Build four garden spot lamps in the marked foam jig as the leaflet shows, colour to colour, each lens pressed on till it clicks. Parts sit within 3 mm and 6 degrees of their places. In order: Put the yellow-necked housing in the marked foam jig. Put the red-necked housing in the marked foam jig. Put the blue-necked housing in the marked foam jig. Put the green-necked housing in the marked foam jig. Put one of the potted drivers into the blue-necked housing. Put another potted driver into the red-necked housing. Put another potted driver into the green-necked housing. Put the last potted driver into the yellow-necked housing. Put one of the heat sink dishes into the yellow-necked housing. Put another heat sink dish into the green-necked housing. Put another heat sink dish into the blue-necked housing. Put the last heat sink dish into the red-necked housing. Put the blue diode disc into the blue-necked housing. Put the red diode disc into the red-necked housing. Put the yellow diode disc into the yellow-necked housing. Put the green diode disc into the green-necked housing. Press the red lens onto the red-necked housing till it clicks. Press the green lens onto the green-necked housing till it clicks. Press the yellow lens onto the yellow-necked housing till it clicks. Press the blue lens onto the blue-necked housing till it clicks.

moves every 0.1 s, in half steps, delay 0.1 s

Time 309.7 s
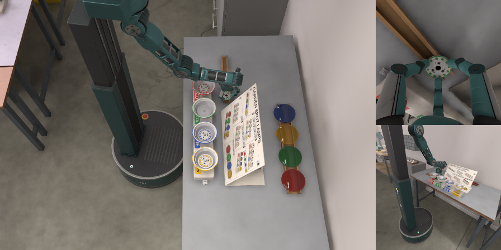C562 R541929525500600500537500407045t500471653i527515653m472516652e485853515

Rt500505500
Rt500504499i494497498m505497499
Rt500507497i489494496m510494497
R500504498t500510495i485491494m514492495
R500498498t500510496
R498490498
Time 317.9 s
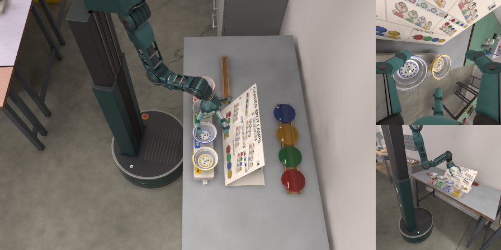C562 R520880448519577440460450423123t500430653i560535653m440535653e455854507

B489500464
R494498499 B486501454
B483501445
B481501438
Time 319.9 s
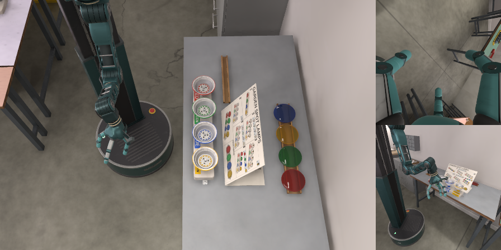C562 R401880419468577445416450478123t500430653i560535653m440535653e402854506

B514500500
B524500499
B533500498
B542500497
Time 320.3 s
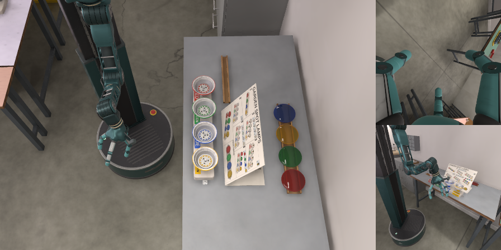C562 R404880415468577445416450478123t500430653i560535653m440535653e405854502

B549500497
B556500498
B560500498
B564500498
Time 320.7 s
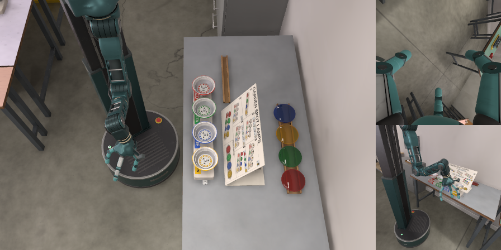C562 R415880396468577445416450478123t500430653i560535653m440535653e415854484

B566500499
B568500499
B567500500
B565500500
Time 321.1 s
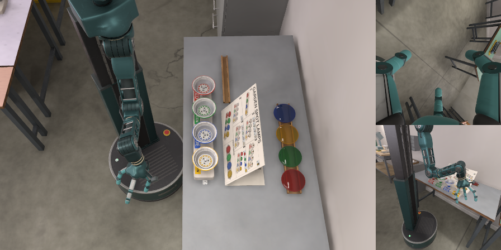C562 R430880371468577446416450479123t500430653i560535653m440535653e430854459

B561500500
B556500499
B550500499
B543500500
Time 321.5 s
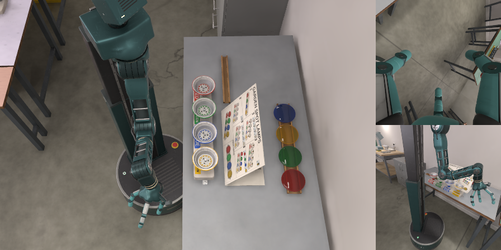C562 R444880348468578446416450479123t500430653i560535653m440535653e444854435

B534500500
B525500500
B516500500
hold
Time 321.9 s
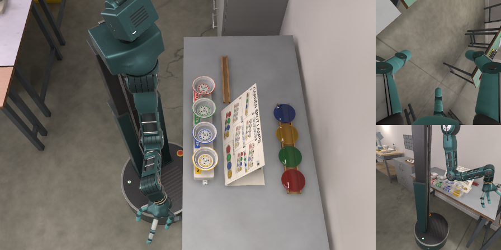C562 R452881334468578446416450479123t500430653i560535653m440535653e452854422

B503500506
B504500515
B509500526
R505502496 B513500534
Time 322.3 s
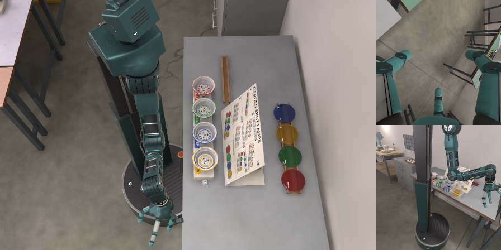C562 R455880333469577445416450478123t500430653i560535653m440535653e454854420

B517501542
R505502496 B519501550
B522501557
B525501562
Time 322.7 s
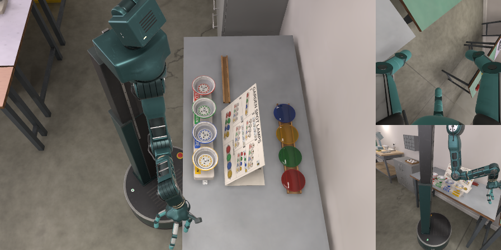C562 R475880329476578442420450467123t500430653i560535653m440535653e463854416

B527502568
B528502573
B529502575
R503500501 B531502578
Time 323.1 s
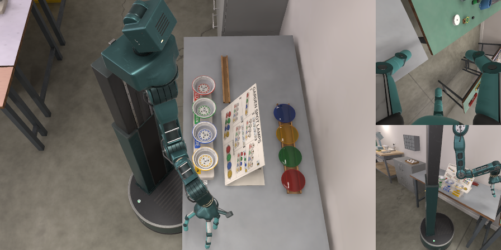C562 R508880330488578438428450451123t500430653i560535653m440535653e478854412

B531503580
B530503579
B530503576
B529502573
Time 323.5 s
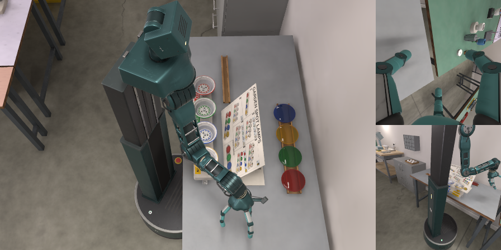C562 R546880339504578437443450435123t500430653i560535653m440535653e497854412

B528502570
B526502567
B524502561
B521502553
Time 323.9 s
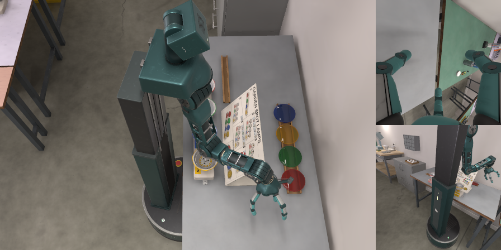C562 R577880355518578439458450424123t500430653i560535653m440535653e513854415

B518501545
B514501538
B511501530
R497500497 B508501522
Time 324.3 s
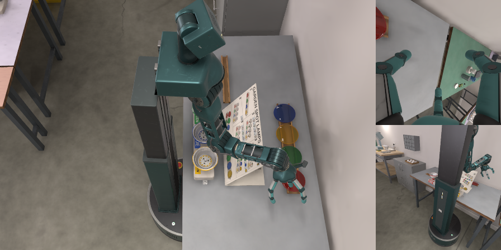C562 R595880369526577442469450419123t500430653i560535653m440535653e523854419

B504501512
hold
hold
R503504505497488503500 B500500500
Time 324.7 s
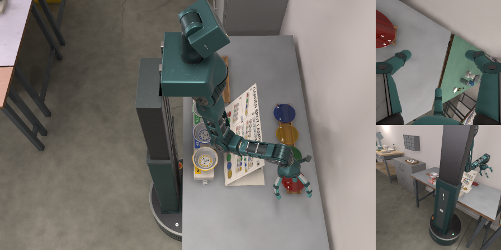C562 R600880373528578443473450418123t500430653i560535653m440535653e526854420

R512510510491474508500
R521516515486460512500
R526520516485450516500
R526522518482446518500
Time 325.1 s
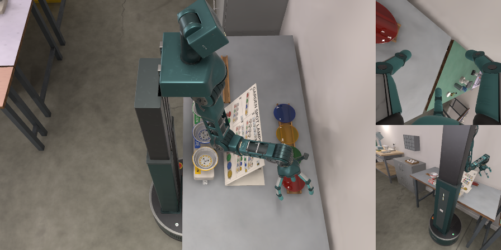C562 R602882374534576444490444418123t500430653i560535653m440535653e527854420

R523522520482444518500
R523522520482444518500
R528522519482444518500
R528522519484444518500
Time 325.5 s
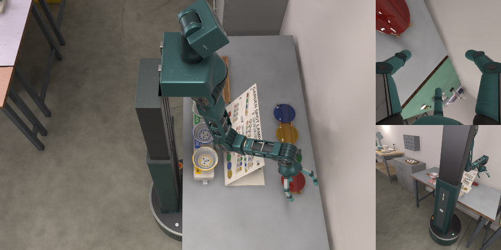C562 R608887379546574451531435431123t500430653i560535653m440535653e530854421

R525520520484442518500
R525520520484442518500
R523518520483444520500
R521516519485444521500
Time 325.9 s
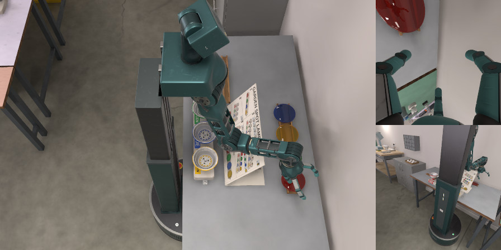C562 R614892384555576464565435461123t500430653i560535653m440535653e534852420

R521516521485444521500
R518516522487444523500
R518514522488446526500
R514516521488446526500
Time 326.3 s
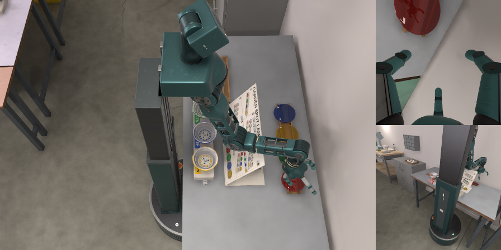C562 R618896388554582479583445500123t500430653i560535653m440535653e540850420

R511518520488444526500
R506520521490444526500
R502522520490446526500
R498528520490446524500
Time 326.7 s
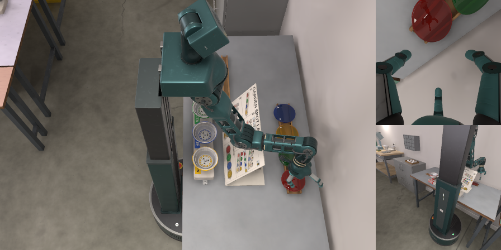C562 R621900393543590493584464540123t500430653i560535653m440535653e547847421

R497530518490444524500
R493532517490444524500
R491534516490446524500
R492536514492444525500
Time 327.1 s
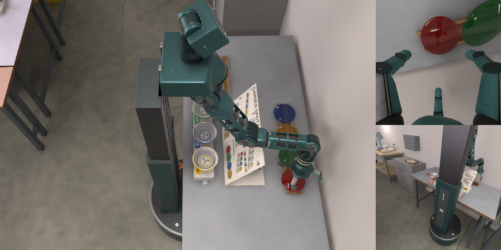C562 R619907397526597500564482575123t500430653i560535653m440535653e551845422

R490536512493444523500
R490536512492446520500
R493536508492450519500
R496532505496464513500
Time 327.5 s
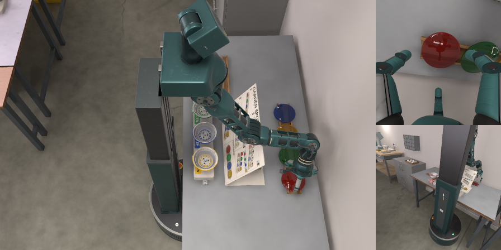C562 R617915400507600502529496595123t500430653i560535653m440535653e553844425

R497526503498480508500
R498516501499490502500
hold
hold
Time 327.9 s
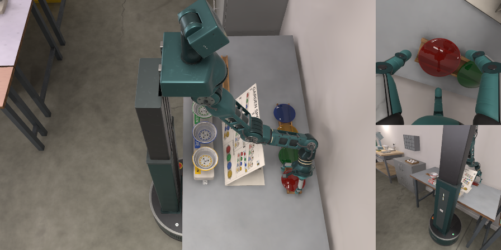C562 R616921401500600500510500599123t500430653i560535653m440535653e555843425

R500500500
hold
R500502500500502500500
R496514501500506500500
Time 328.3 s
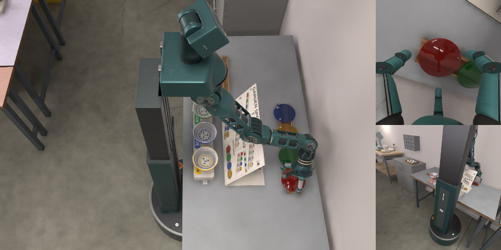C562 R616921401500600500511500599123t500430653i560535653m440535653e555843425

R491526503499510502500
R493532504499508502500
R499534502500504500500
R500530500
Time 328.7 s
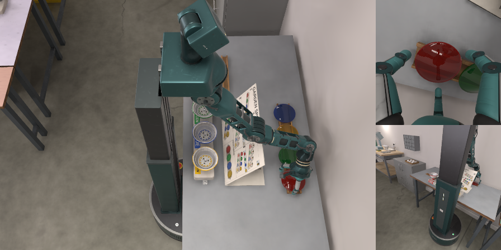C562 R614927402499600500516500599123t500430653i560535653m440535653e558841425

R500522500
hold
R500502500
hold
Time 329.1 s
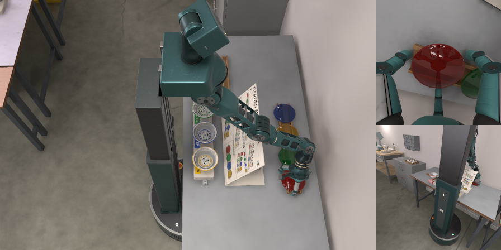C562 R614931401500600500516500599123t500430653i560535653m440535653e562838425

hold
R500500500t500505500i498499500m502499500
Rt500507500i496498500m504498500
hold
Rt500502500i496498500m504498500
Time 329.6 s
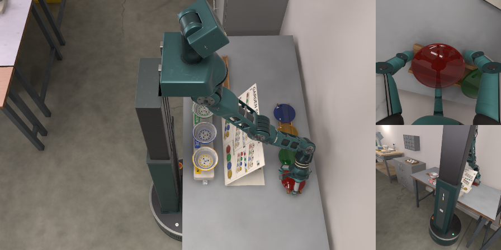C562 R614931401500600500516500599116t500435653i558534653m442534653e562838425

Ri496498500m504498500
Rt500501500i496498500m504498500
Rt500502500i496498500m504498500
Rt500503500i496497500m499500500
Rt500501500m503498500
Rt500505500i492495500m509495500
Rt500509500i488493500m514492500
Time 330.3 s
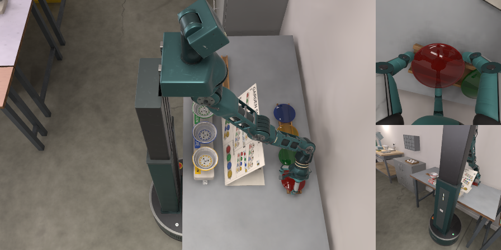C562 R614931401500600500516500599109t500437652i553531652m445532652e562838425

hold
R500496500m512493500
R501478504499498502500
R502458513501492504500
R505444545504478514500
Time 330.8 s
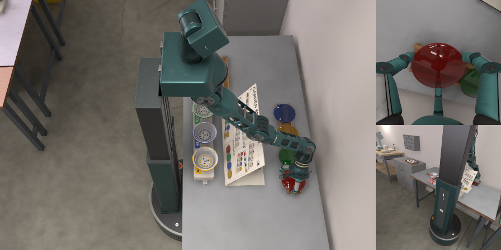C562 R615929402499600500516500599106t500438652i553530652m447531652e560839425

R507442580506466521500
R508450605504460520500
R502464618505458518500
R494476624504458516500
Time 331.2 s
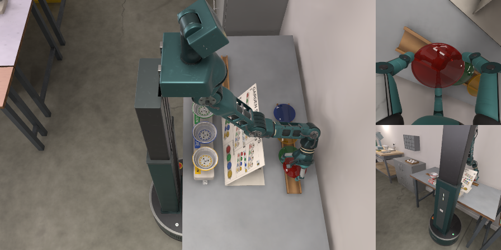C562 R615917417487599501493498600106t500438652i553530652m447531652e559840432

R487482626503460511500
R482486626504462507500
R477490625505464506500
R473492623505462504500
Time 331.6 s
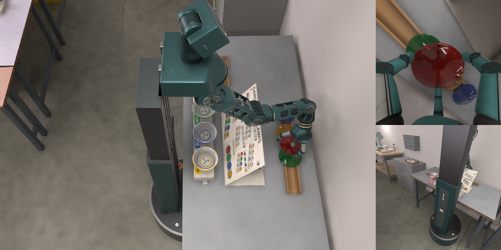C562 R613912445478598497463494593106t500438652i553530652m447531652e557840445

R470494620506462502500
R464494619506462500500
R459494619507462498500
R457494619507460498500
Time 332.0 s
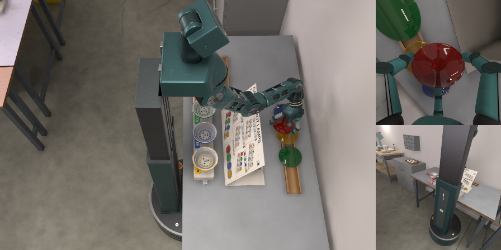C562 R606911472478597494438491578106t500438652i553530652m447531652e552840456

R456494618508460500500
R452492617508460500500
R446490615507460498500
R439486611507458498500
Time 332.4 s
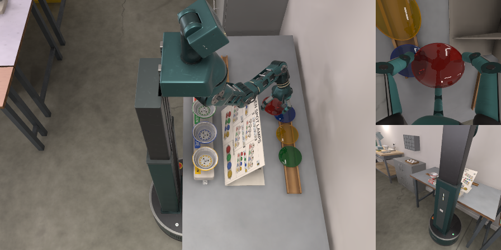C562 R596909498481598492417488555106t500438652i553530652m447531652e546839467

R429484602509456499500
R417482594509456499500
R408480581509456499500
R397478563509454499500
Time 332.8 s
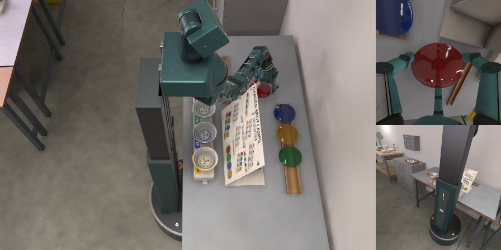C562 R581906521485599492404488524106t500438652i553530652m447531652e537839475

R387474547509454499500
R381472528509454499500
R379472511509452499500
R377474500507452498500i489493500m511493500
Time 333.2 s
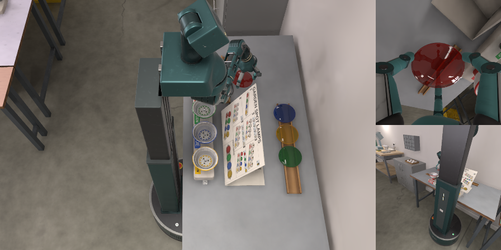C562 R556901532490599493401489488106t500438652i553530652m447531652e523845472

R375474491507452498500i489493500m510492500
R374480487507452496500i489493500m510492500
R378486482507450496500i489493500m510492500
R387490480505448497500i489493500m510492500
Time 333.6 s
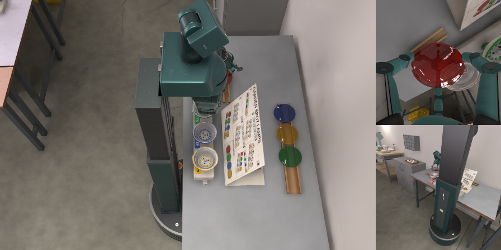C562 R529895531496600496412494453106t500438652i553530652m447531652e511851461

R401496480505450497500i489493500m510492500
R433508486505462497500i489493500m510492500
R464516493502476499500i489492500m510492500
R488512498i489492500m510492500
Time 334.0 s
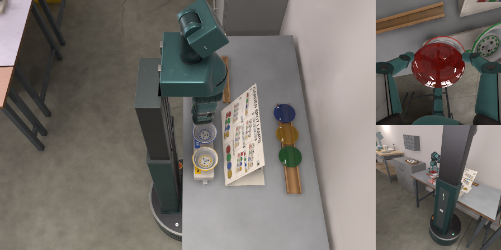C562 R508895527500600499434500425106t500438652i553530652m447531652e505854451

Ri489492500m510492500
Ri489492500m510492500
R500500500i489492500m510492500
R501502498t500507501i491493501m509493501
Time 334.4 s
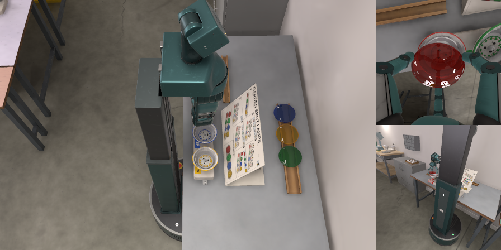C562 R506896527500600500438500422106t500438652i553530652m447531652e505855450

R509510490t500505501i493495501m506494501
R520520483t500503501i495496501m505495501
R517522486i496496500m503496500
R508520494502500499500t500502500i497497500m503496500
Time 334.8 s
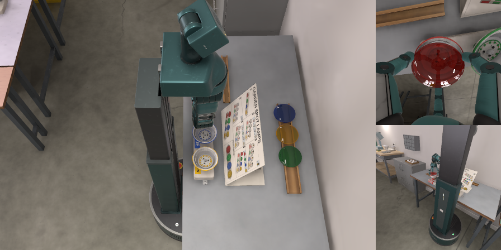C562 R509899524500600499438499422107t500437653i553531653m447531653e506855447

R501512498t500502500i498497500m502497500
Ri498498500m502497500
Rt500501500i498498500m501497500
Ri499498500m501497500
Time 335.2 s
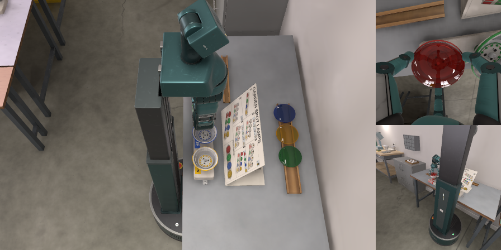C562 R509901524501600501438501422108t500437653i553531653m446531653e506856445

Ri499498500m501498500
R502502501498500499500t500501500i500499500m500499500
Rt500499500i501500500m499500500
Ri501501500
R501500498t500498500i502501500m498501500
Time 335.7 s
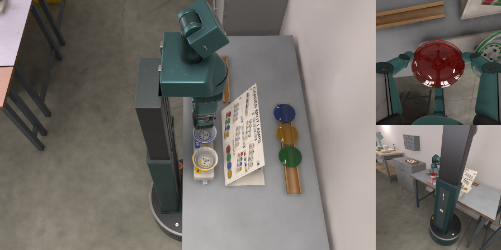C562 R509901524501600500438500422110t500436653i554531652m446531652e506855446

R501490498t500497500i502501500m498501500
R502482501t500496500i503502500m496502500
R501486502
Rt500499500m498501500
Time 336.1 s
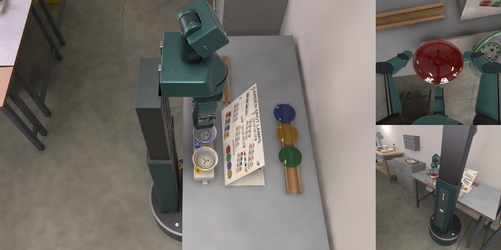C562 R510899524501600500438500422116t500432653i557533653m443533653e506855446

hold
Rt500501500
Rt500505500i498499500m502499500
Rt500510500i493496500m507496500
Rt500512500i490494500m510494500
Ri490494500m510494500
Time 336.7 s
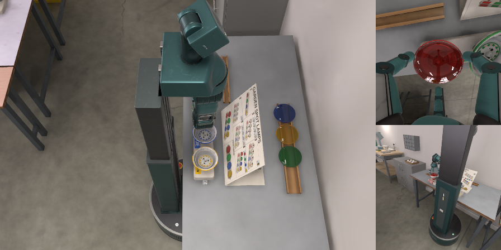C562 R510899524501600500438500422107t500439653i554531653m446531653e506855446

Rt500505500i496498500m504498500
Rt500503500i497498500m504498500
Rt500495500i496498500m504498500
Rt500495500i495497500m505497500
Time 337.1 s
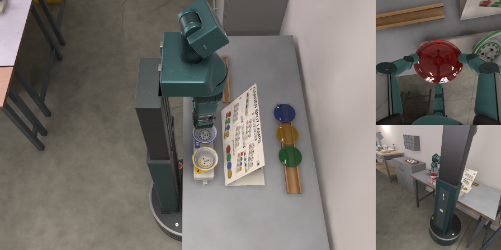C562 R510899524501600500438500422091t500446653i547527653m453527653e506855446

Rt500501500i499500500m501499500
Rt500503500i498499500m502499500
Rt500503500m502499500
Rt500503500i502501500m499501500
Ri502501500
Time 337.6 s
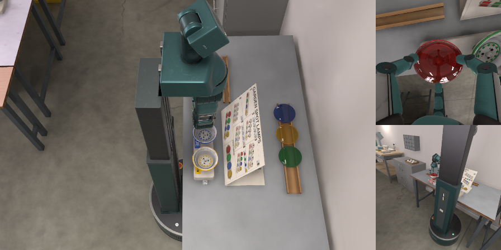C562 R510899524501600500438500422086t500446653i543525653m457525653e506855446

R500506500499500502500
R500514500
R500520500
R500520500
R500526500
